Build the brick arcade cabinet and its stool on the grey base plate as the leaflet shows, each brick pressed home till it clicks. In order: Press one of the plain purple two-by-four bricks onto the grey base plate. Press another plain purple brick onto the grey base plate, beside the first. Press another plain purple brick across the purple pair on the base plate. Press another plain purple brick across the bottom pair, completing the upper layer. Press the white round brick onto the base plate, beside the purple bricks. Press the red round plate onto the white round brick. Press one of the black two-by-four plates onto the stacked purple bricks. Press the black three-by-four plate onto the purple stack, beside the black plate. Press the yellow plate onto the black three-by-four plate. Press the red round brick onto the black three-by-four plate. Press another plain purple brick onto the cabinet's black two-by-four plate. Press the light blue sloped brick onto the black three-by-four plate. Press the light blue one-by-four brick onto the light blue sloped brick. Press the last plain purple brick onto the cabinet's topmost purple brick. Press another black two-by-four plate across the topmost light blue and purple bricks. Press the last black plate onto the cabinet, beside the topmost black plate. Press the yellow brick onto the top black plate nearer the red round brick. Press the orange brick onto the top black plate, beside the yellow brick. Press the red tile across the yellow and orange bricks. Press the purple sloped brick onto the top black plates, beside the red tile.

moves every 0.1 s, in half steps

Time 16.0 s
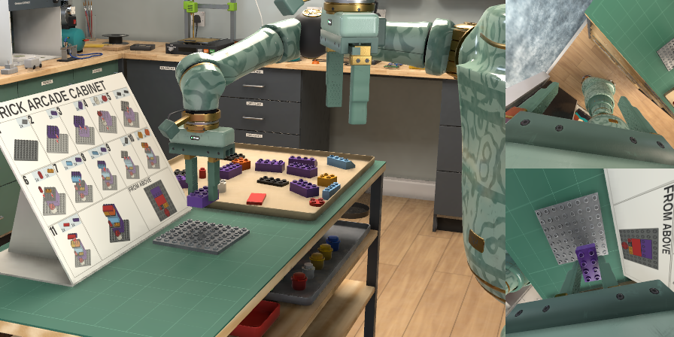C514 R474610616502600500409502542031e526539666 L528550518499600500484500599110e582505470

R463514444
R471520458499498502500
R484522479499498502500
R494520494
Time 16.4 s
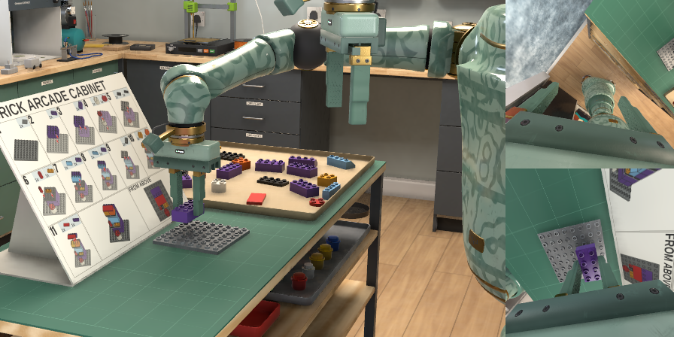C514 R469614608501600500409501540031e523544653 L528551518499600500484500599110e582505470

R499512502
hold
hold
R498504499
R497510498
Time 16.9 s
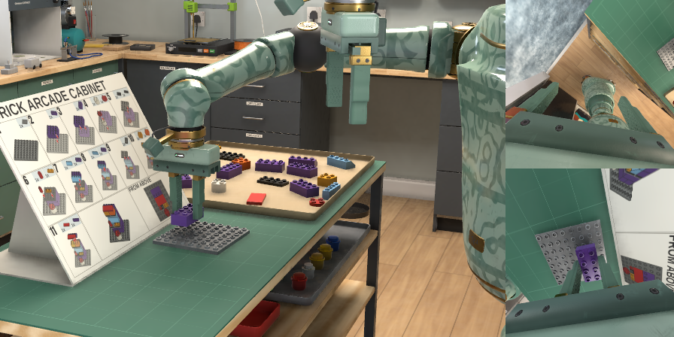C514 R468616608501600500409501540031e523545653 L528550518499600500484500599110e582505470

R497516498
R498518499500502500500
R502514501
R502506501
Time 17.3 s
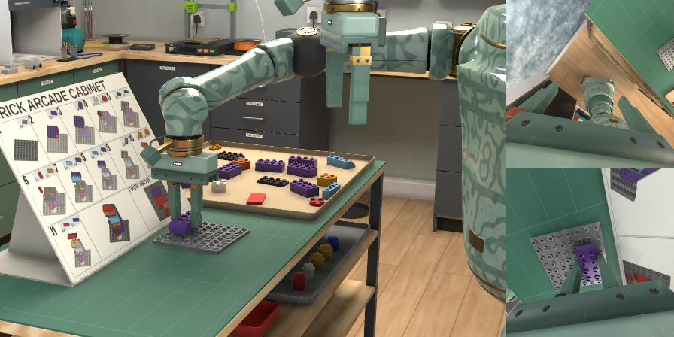C514 R468619608501600500409501541031e523547652 L528550518499600500484500599110e582505470

R502504501
R501504498
R500504500
hold
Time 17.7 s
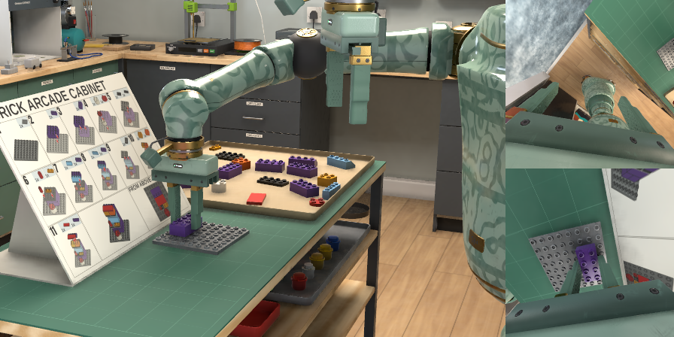C514 R468620608501600499409501541031e523548651 L529550518499600500484500599110e582505470

R502502501
hold
R502504501
R502510501
R502518501
R502528501
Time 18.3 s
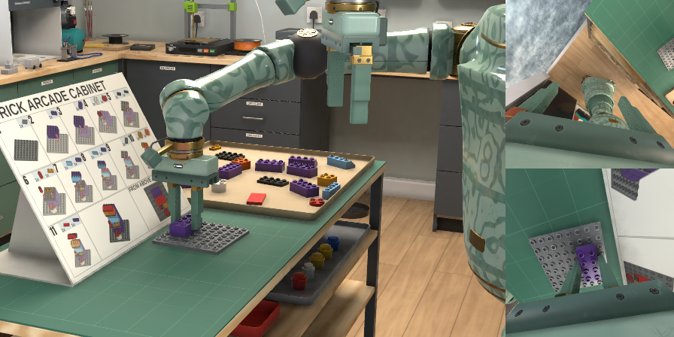C514 R468620608500600499409501541031e523548651 L529550518499600500484500599110e582505470

R502534501
R502530501499500497500
R502528501
R502516501
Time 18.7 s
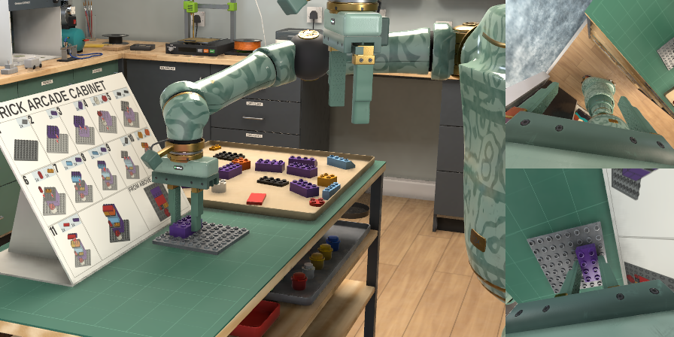C514 R468621608500600499409501541031e523549651 L529550518499600500484500599110e582505470

R502504501
R502502501
hold
hold
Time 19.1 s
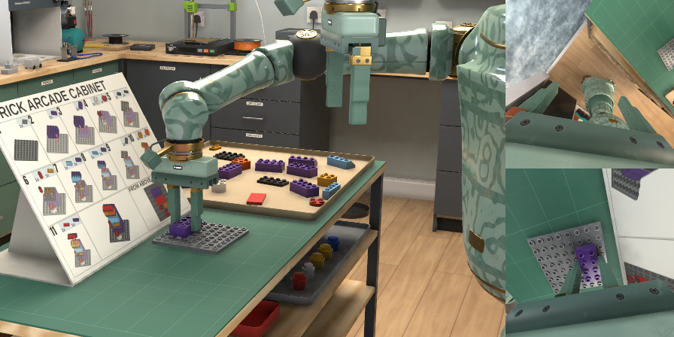C514 R468621608501600499409501541031e523548651 L529550518499600500484500599110e582505470

hold
R502502501500500500510
R502502501500500500508
hold
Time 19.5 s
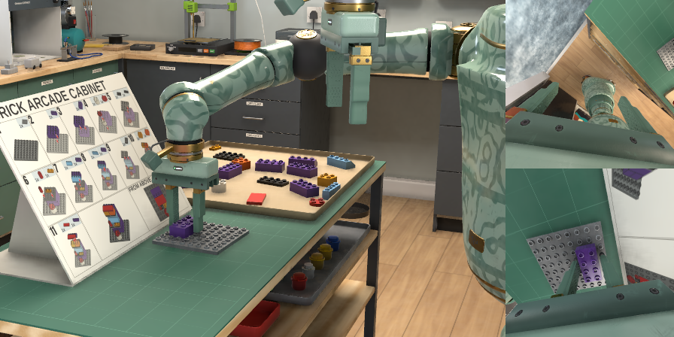C514 R468621608501600499409501541039e523548652 L528550518499600500484500599110e582505470

hold
R501496498
R500484500
R502472501
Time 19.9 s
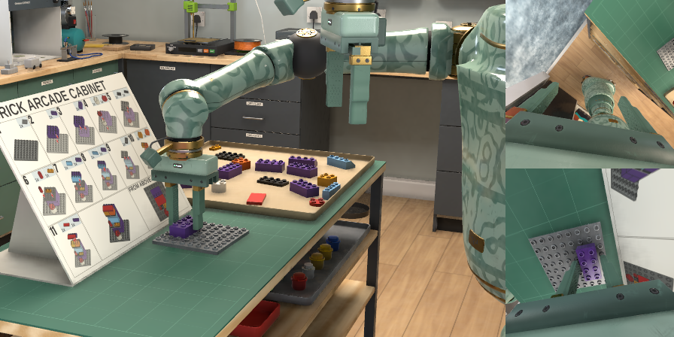C514 R468619608501600499409501541039e523548652 L528550518499600500484500599110e583505470

R512460511500502500500
R528454523501506498500
R551464543501512498500
R571480562500518500539
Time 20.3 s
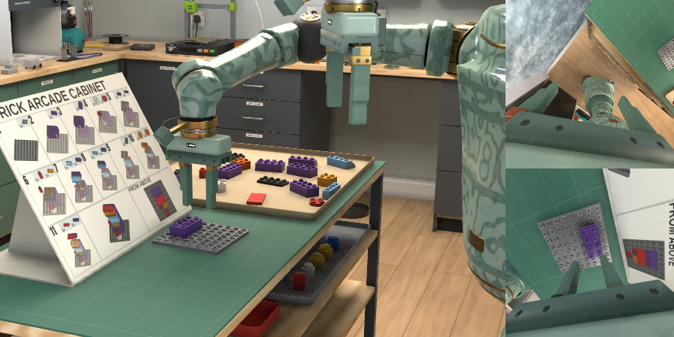C514 R475611614501600500412501547040e524541662 L528550518499600500484500599110e582505470

R580490574500520500500
R583496576501520498500
R583498576499520497500
R581500576499522497500
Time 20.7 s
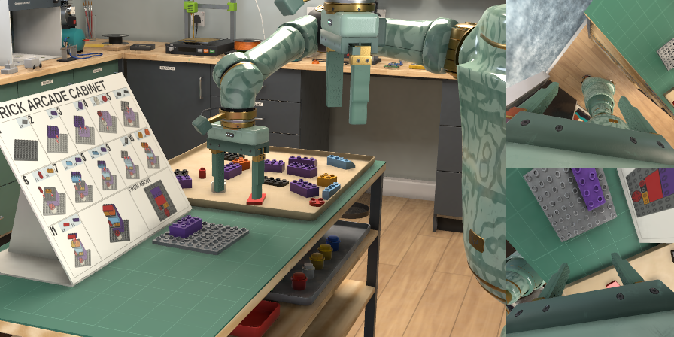C514 R492610630500600499420501559078e533539684 L528550518499600500484500599110e582505470

R579500580501522498500
R576500581501522498500
R572498583501520498500
R570500587501520498500
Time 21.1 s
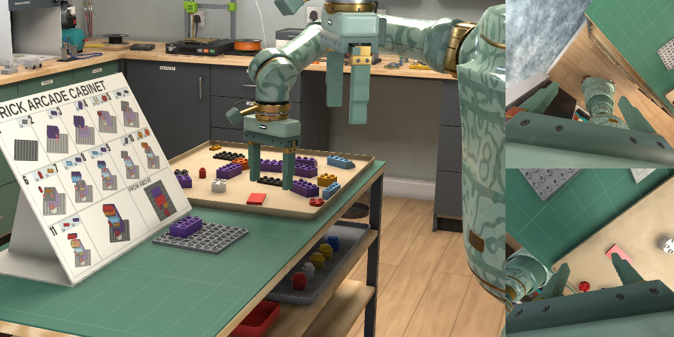C514 R508610647500600499430500571078e548539703 L528550518499600500484500599110e582505470

R565500591501522498500
R560500592501522498500
R551502587501520498500
R542504580503516499500
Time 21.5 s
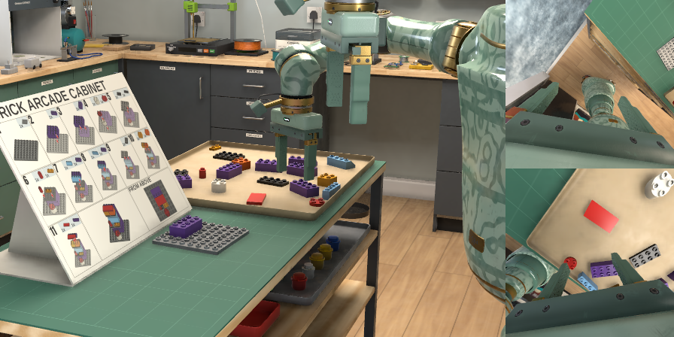C514 R519611666500600499441501581078e567543716 L529550518499600500484500599110e582505470

R533510567503514499500
R525514553501510498500
R517516535501506498500
R510514519
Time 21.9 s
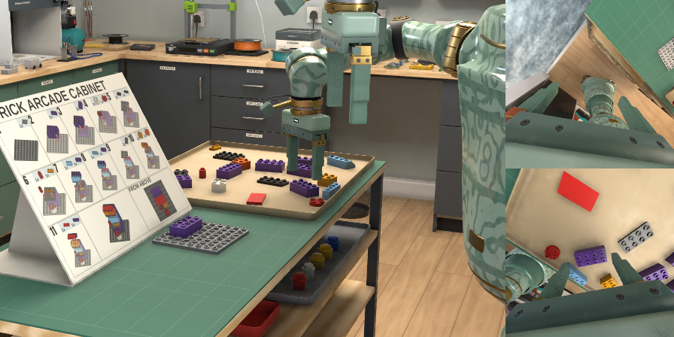C514 R524614676500600500446500584078e579546721 L529550518499600500484500599110e583505470

R503508506
R501502503
R500500500500502500500
hold
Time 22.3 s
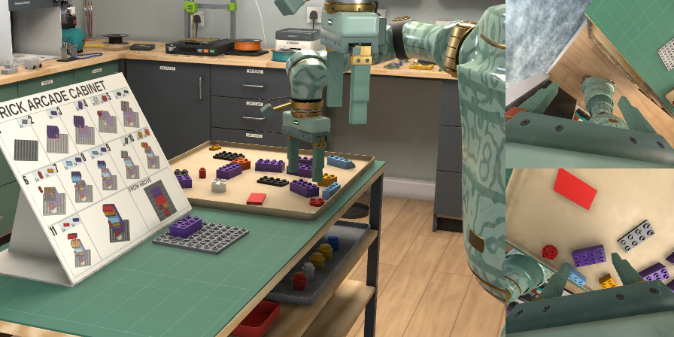C514 R524614676500600500447500585078e580546721 L529550518499600500484500599110e582505470

hold
R500508500
R499516497
R501522498
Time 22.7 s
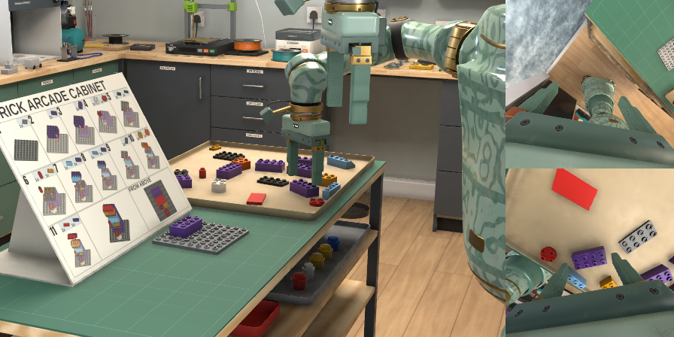C514 R524617676500600500447500585078e579546720 L529550518499600500484500599110e582505470

R501524498
R500522500
R500516500499500502500
R500508500
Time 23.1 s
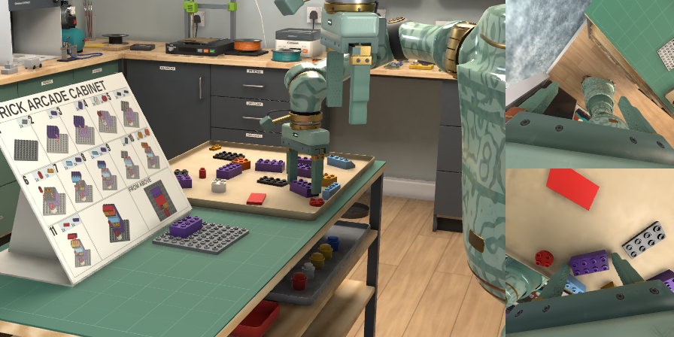C514 R524621676500600500447500585078e578547720 L528550518499600500484500599110e582505470

R502504501
hold
hold
R500498500500500500460
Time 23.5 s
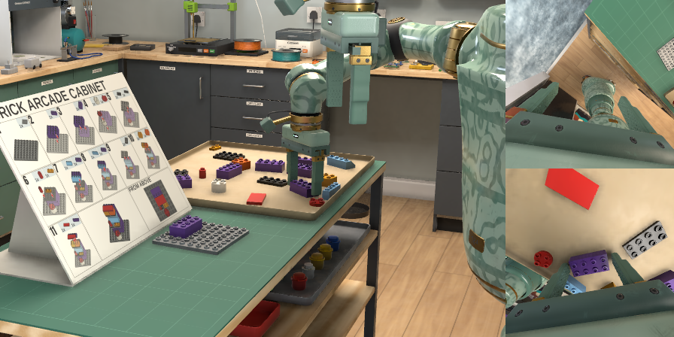C514 R524621676500600500447500585075e578547720 L529550518499600500484500599110e582505470

R500498500500500500460
R500500500500500500460
R501500498500500500490
R503498499500500500490
R502488501500500500490
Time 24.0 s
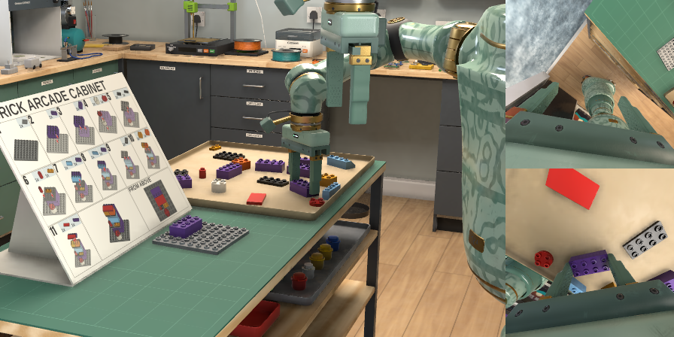C514 R524621676500600500447500585063e578547720 L528550518499600500484500599110e582505470

R500478500
R500464500
R500454500
R502466501
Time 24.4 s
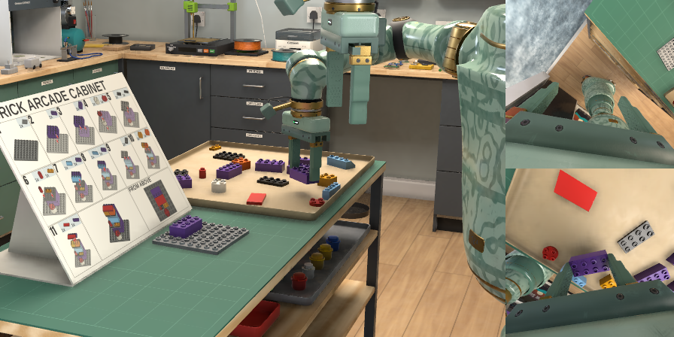C514 R524613676500600499447500585063e580546721 L529550518499600500484500599110e582505470

hold
hold
hold
hold
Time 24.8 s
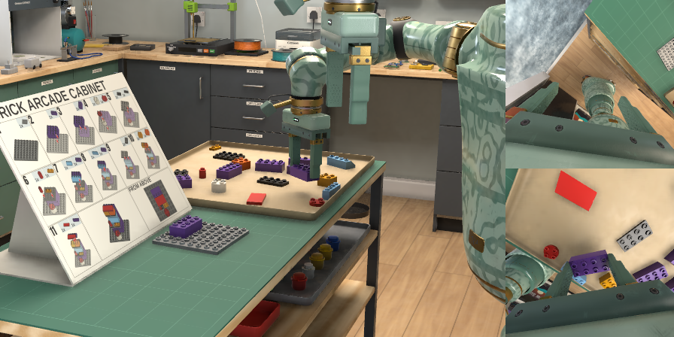C514 R524613676500600499447500585063e580546721 L528550518499600500484500599110e582505470

R497490489500502500500
R492482477500506500500
R486480457502514501500
R478484439500520500500e439480478
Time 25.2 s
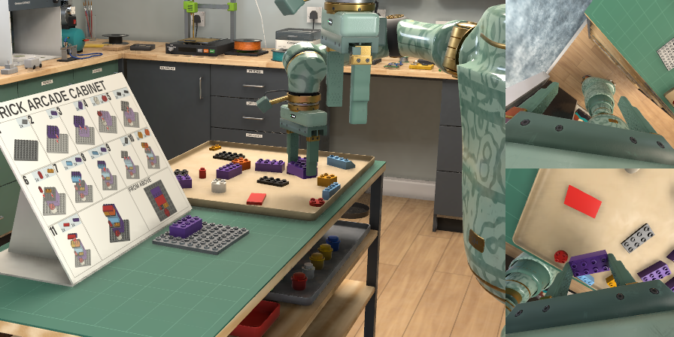C514 R522610669500600500454500589063e575545719 L529550518499600500484500599110e582505470

R469490418500528500500e417472464
R458494404500534500500e403474449
R451498400500536500500e400480438
R446500402497536501500e406488430
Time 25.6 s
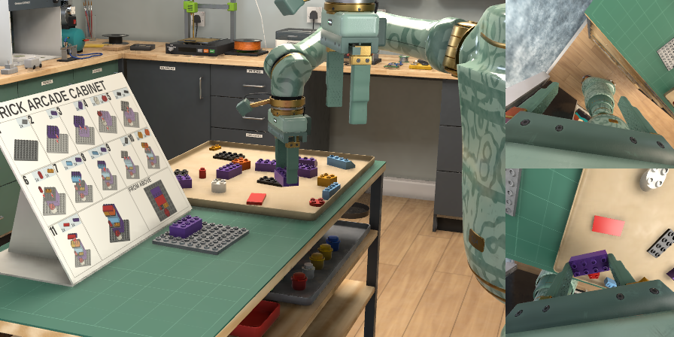C514 R512609650501600501477500597063e556540709 L528550518499600500484500599110e582505470

R440500403499536502500
R436500407499536502500
R432498410499538502500
R430498413499538502500
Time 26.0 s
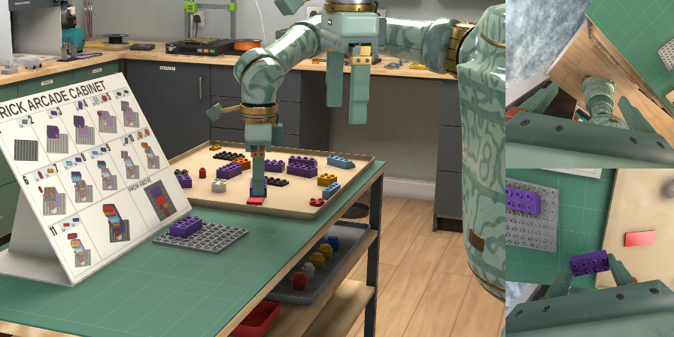C514 R498609630501600500504500600063e538539692 L528550518499600500484500599110e582505470

R427500414499536502500
R426500416499536502500
R429502422499534502500
R437504434499530502500
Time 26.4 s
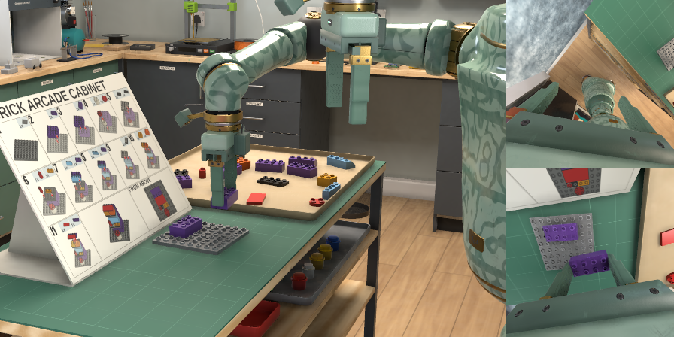C514 R483609613501600500529500596063e527541671 L528550518499600500484500599110e582505470

R448508447498524503500
R458512460498520503500
R473516475499512502500
R485516487502506501500
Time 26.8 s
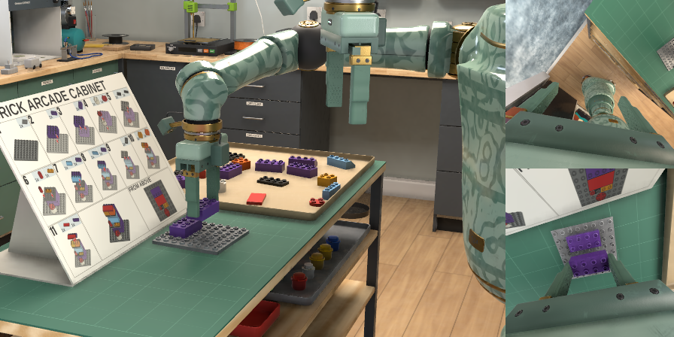C514 R475612605501600499541500591063e524544658 L528550518499600500484500599110e582505470

R493510496
R498502499499500502500
hold
hold
